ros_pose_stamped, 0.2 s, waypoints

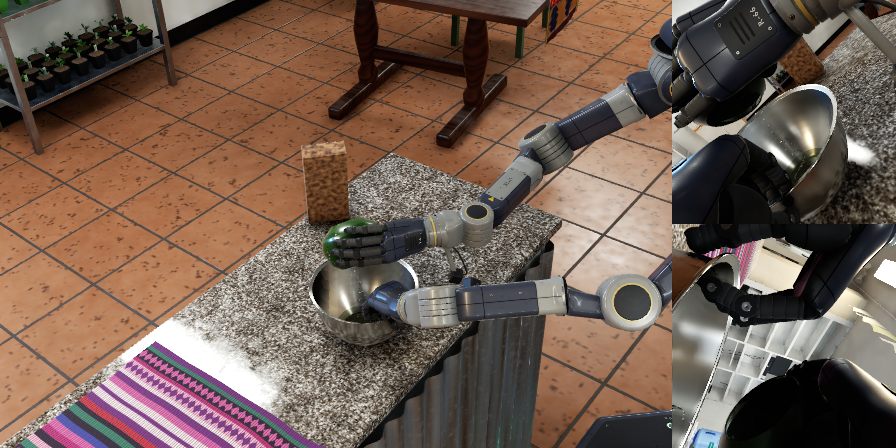R 758 -38 212, 84 -50 -20, 54 81 24, 96, tips 17 -20 120, 24 115 120, 4 111 127, -14 107 122, -33 89 108. L 701 74 105, 12 -23 -97, -44 86 -26, 3, tips 15 -40 124, 21 -59 123, 5 -58 122, -12 -71 122, -28 -73 109. Camera 830 1247 1228, -2 -80 -60, -100 8 -6
right_pose: {position: {x: 0.7576, y: -0.0377, z: 0.2117}, orientation: {x: 0.295, y: 0.716, z: -0.091, w: 0.626}}
right_gripper: {position: 0.0960}
right_thumb: {thumb_x: 0.0174, thumb_y: -0.0203, thumb_z: 0.1198}
right_index: {index_x: 0.0240, index_y: 0.1145, index_z: 0.1202}
right_middle: {middle_x: 0.0035, middle_y: 0.1113, middle_z: 0.1270}
right_ring: {ring_x: -0.0145, ring_y: 0.1072, ring_z: 0.1220}
right_little: {little_x: -0.0332, little_y: 0.0890, little_z: 0.1079}
left_pose: {position: {x: 0.7011, y: 0.0736, z: 0.1045}, orientation: {x: -0.232, y: 0.964, z: -0.127, w: 0.030}}
left_gripper: {position: 0.0033}
left_thumb: {thumb_x: 0.0153, thumb_y: -0.0400, thumb_z: 0.1238}
left_index: {index_x: 0.0213, index_y: -0.0587, index_z: 0.1232}
left_middle: {middle_x: 0.0046, middle_y: -0.0579, middle_z: 0.1216}
left_ring: {ring_x: -0.0123, ring_y: -0.0713, ring_z: 0.1216}
left_little: {little_x: -0.0278, little_y: -0.0730, little_z: 0.1092}

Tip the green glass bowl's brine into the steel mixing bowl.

right_pose: {position: {x: 0.7558, y: -0.0352, z: 0.2177}, orientation: {x: 0.236, y: 0.678, z: -0.148, w: 0.680}}
right_thumb: {thumb_x: 0.0088, thumb_y: -0.0082, thumb_z: 0.1227}
right_index: {index_x: 0.0234, index_y: 0.1077, index_z: 0.1232}
right_middle: {middle_x: 0.0035, middle_y: 0.1004, middle_z: 0.1294}
right_ring: {ring_x: -0.0127, ring_y: 0.0951, ring_z: 0.1247}
right_little: {little_x: -0.0292, little_y: 0.0828, little_z: 0.1092}
left_pose: {position: {x: 0.7009, y: 0.0733, z: 0.1049}, orientation: {x: -0.231, y: 0.964, z: -0.127, w: 0.031}}
left_gripper: {position: 0.0000}
left_thumb: {thumb_x: 0.0152, thumb_y: -0.0514, thumb_z: 0.1197}
left_index: {index_x: 0.0214, index_y: -0.0554, index_z: 0.1220}
left_middle: {middle_x: 0.0047, middle_y: -0.0528, middle_z: 0.1193}
left_ring: {ring_x: -0.0124, ring_y: -0.0720, ring_z: 0.1217}
left_little: {little_x: -0.0277, little_y: -0.0724, little_z: 0.1092}
